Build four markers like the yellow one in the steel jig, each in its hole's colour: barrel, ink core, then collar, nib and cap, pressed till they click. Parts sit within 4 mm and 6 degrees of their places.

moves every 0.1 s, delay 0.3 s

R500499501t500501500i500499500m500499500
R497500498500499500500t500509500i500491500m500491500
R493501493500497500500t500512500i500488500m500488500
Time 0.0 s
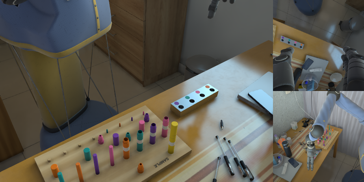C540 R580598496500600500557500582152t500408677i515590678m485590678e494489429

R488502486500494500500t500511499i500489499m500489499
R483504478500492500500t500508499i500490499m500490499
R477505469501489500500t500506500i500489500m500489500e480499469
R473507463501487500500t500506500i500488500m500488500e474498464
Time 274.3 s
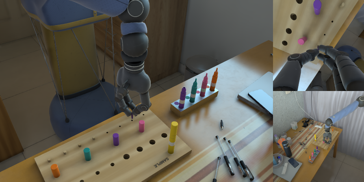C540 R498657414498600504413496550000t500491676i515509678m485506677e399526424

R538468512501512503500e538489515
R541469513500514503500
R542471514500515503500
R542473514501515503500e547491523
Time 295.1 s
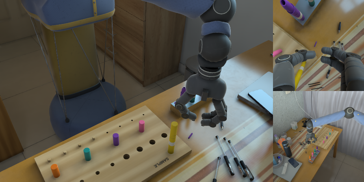C540 R550652397500600499597500475014t500481658i515517660m485517660e451539443

R500500502500483501500
R500499502500483501500
R500499503500484500500
R499499503500484500500e501505500
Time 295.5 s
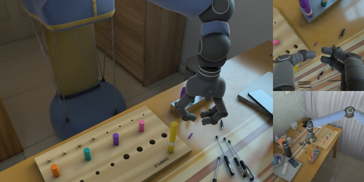C540 R550652397500600500600500500014t500481658i515517660m485517660e451537443

R499500502500483500500
R500501502500483500500
R500501503500484500500e504508500
R500501503500484500500
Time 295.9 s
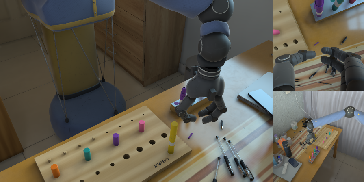C540 R550652398500600500597500525014t500481658i515517660m485517660e452536444

R500502502500483500500
R500502502500483500500e506506502
R500502503500483500500e503510499
R499502502500484500500
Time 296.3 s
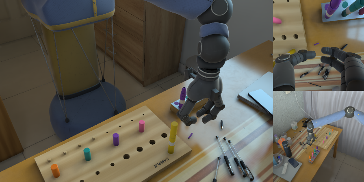C540 R550654398500600500588500548014t500481658i515517660m485517660e452536444

R499502502500484500500e504509500
R500503503500483500500e504512499
R500503503500483500500
R499503502500484500500
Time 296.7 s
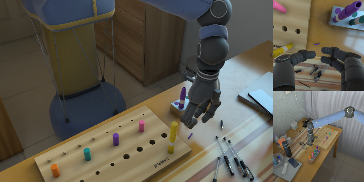C540 R550655398500600500573500568014t500481658i515517660m485517660e451537443

R499503502500484500500e504507501
R500504502500483500500e504512500
R500504502500483500500e505512500
R499503502499484500500
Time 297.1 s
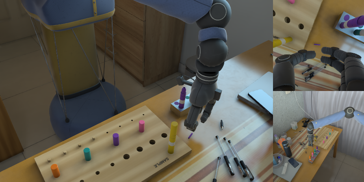C540 R550657399500600500553500585014t500481658i515517660m485517660e451538443

R499503502499484500500
R500503502500483500500e506510501
R500503502500483500500
R500504502500484500500
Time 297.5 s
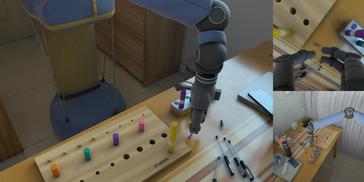C540 R550659399500600500531500595014t500481658i515517660m485517660e451540442

R500503502500484500500e506507502
R500503503500483501500e505512501
R499503502500483500500
R499503502500484500500
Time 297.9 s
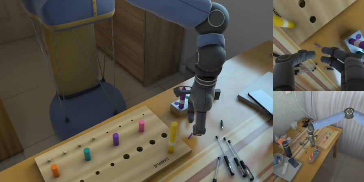C540 R550661400500600500506500600014t500481658i515517660m485517660e451540442

R500502502500486500500
R500502502500489500500
R500502502500493500500e504511500
R500501501500495500500
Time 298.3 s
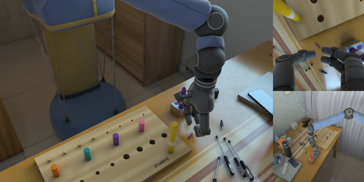C540 R549663400499600500481499598014t500481658i515517660m485517660e451541442

R500501501e504514499
R500499501500499500500e505511500
Re504507501
hold
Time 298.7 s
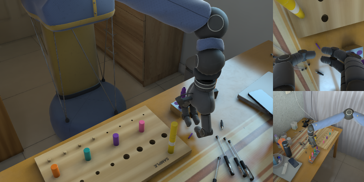C540 R550664400499600501471499596014t500481658i515517660m485517660e452543442

hold
hold
hold
R500500502
R500502503
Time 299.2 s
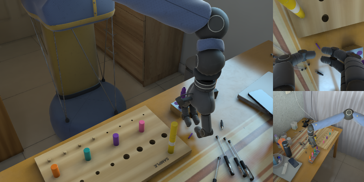C540 R550664400499600501471499596014t500481658i515517660m485517660e451544442

R499506502
R499508502
R500510502
R500510502
R500508501
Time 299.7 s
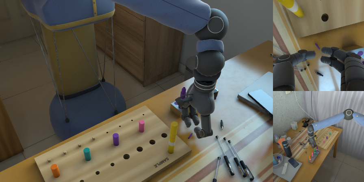C540 R549666400499600501471499596014t500481658i515517660m485517660e451545441

R500506501
R500504501
R500502502
hold
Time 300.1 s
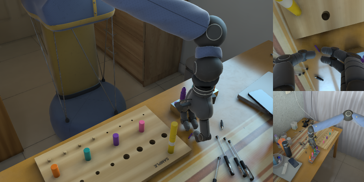C540 R549670400499600501471499596014t500481658i515517660m485517660e452548441

hold
hold
hold
hold
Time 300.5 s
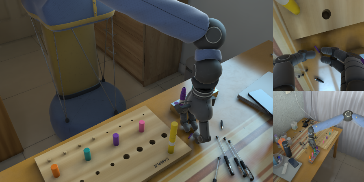C540 R549672401499600501471499596014t500481658i515517660m485517660e452549441

R500499501
R500500501
hold
R500500501
R500500501
hold
R500500502
hold
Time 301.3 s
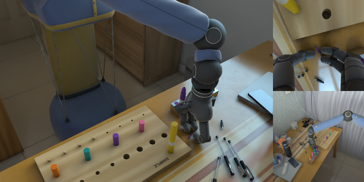C540 R549672400499600501471499596014t500481658i515517660m485517660e452549441

hold
R500499501
hold
hold
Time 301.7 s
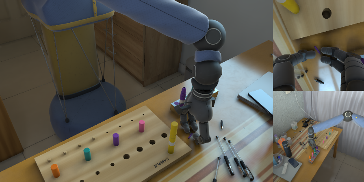C540 R550673400499600501471499596014t500481658i515517660m485517660e452550441

hold
hold
R499500501
hold
R500501501
Ri500501500
R500500502t500500501
hold
Rm500501501
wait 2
Rt500505500i500495500m500495500
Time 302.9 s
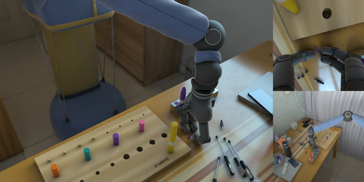C540 R549673400500600501471499596014t500481658i515518660m485517660e452550441

hold
Ri500495500m500495500
Rt500503500i500495500m500495500
Rt500503500i500496500m500495500
Rt500503500i500495500m500495500
Rt500503500
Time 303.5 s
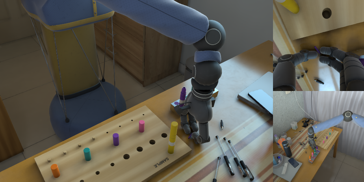C540 R549673400500600501471499596005t500486658i515513660m485513660e452550441

Rt500504501
Rt500501500
Rt500501499i500498499m500498499
Rt500501499
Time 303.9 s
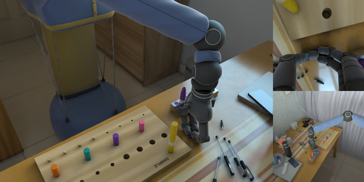C540 R549673400500600501471499596000t500489658i515508660m485507659e452550441

hold
Rm500498500
hold
hold
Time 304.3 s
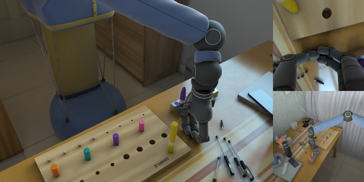C540 R549673401499600501471499596000t500491658i515507659m485506659e452550441

R500497501
R500496501
R500493501
R500491501t500502499
R500489501
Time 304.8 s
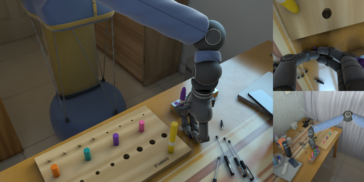C540 R549673400499600501471499596000t500491658i515507659m485505659e452550441

R500490502
R500491501
R500492501
hold
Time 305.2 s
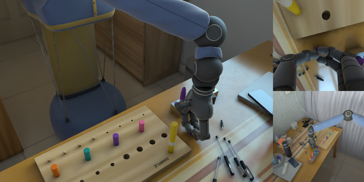C540 R549670400500600501471499596000t500491658i515507659m485505659e452548441

hold
hold
R499495501
R499490501
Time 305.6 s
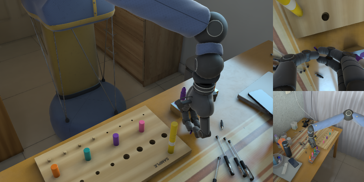C540 R550668400500600501471499596000t500491658i515507659m485505659e451546441

R500484501499501500500
R502481500498502500500
R504483496496506498500
R506488493494511495500
R507491491492514493500
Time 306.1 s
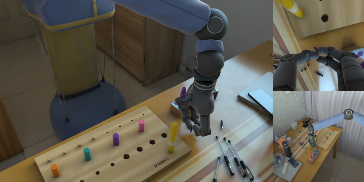C540 R549664400500600500471500596000t500491658i515507659m485505659e451544441

R508490490491515492500
R509489490492515492500
R509489491492514492500
R508489490492514491500
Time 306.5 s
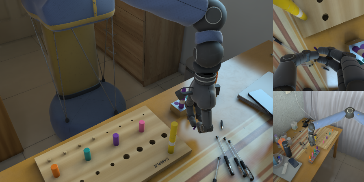C540 R552659397505600492485509599000t500491658i515507659m485505659e447541439

R508488491492515490500
R508487492493515489500e490500494
R508486493493514489500
R507485494493513489500
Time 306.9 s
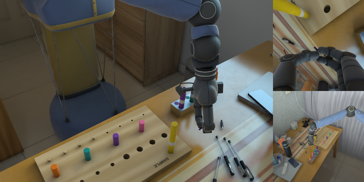C540 R556655392514597478509521597000t500491658i515507659m485505659e441541436

R506484496494513488500
R504483498494514487500
R503482502494513487500
R501483507495512487500
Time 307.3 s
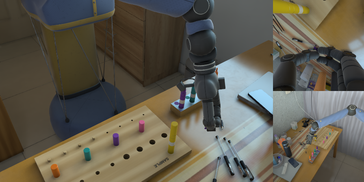C540 R559649388522591465533527590000t500491658i515507659m485505659e436539433

R499483511495512486500
R497486514495512486500e487499495
R494488515496512486500
R494490517496511486500
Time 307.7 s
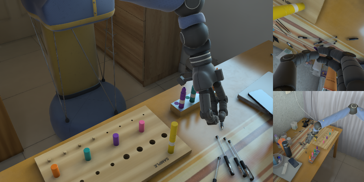C540 R561642387531582452555525579000t500491658i515507659m485505659e430538430

R493492517496511485500
R493493517496510484500
R493494517497509484500
R492495518497509484500
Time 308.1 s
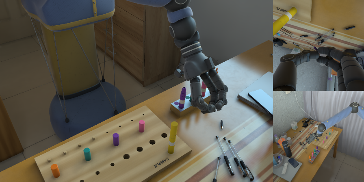C540 R559637393538572441573516567000t500491658i515507659m485505659e424538428

R492495518497509484500e496511496
R492496518497508483500e499510497
R492496518497508483500
R492497518497508483500
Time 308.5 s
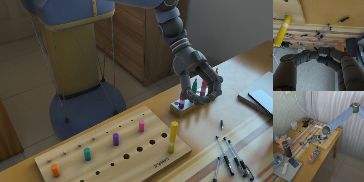C540 R555634399544559432584500555000t500491658i515507659m485505659e420541426

R492498518498507483500
R492499518498506482500
R491499518497505482500
R491500518497505482500e501533497
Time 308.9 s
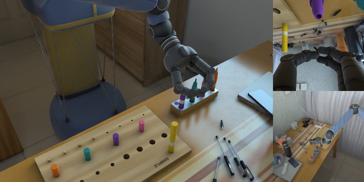C540 R552632406549544425587480545000t500491658i515507659m485505659e419546424

R491500517498505482500e501542496
R491501518498504481500
R491502517497504481500i500498500
R491503516497503483500e489542497
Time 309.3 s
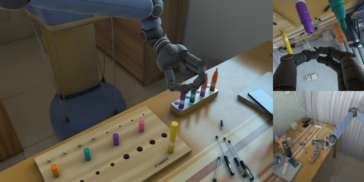C540 R548632413553529420582458539000t500491658i515507659m485505659e419558422

R492503515498502485500
R493501514498501487500
R496501513498500489500
R497501509499500493500
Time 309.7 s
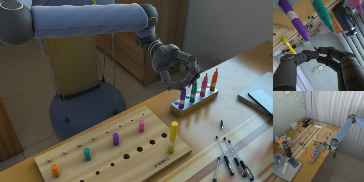C540 R544632420554513417570438536000t500491658i515506660m485505659e414582421

R496502507499500497500
R496502506
hold
R500499503
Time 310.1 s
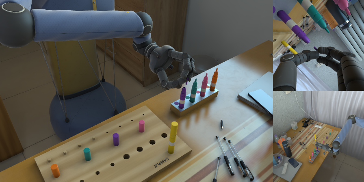C540 R542632424555503416560428536000t500491658i515506660m485505659e414583421

R500499503
hold
hold
hold
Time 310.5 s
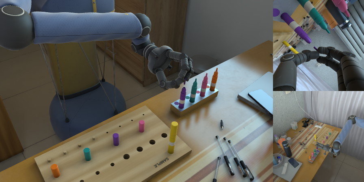C540 R541633425555502416559428536000t500491658i515506660m485505659e414585421

R500500502
R501501502500500499500
R501501501
R501502501500500499500
R500504501
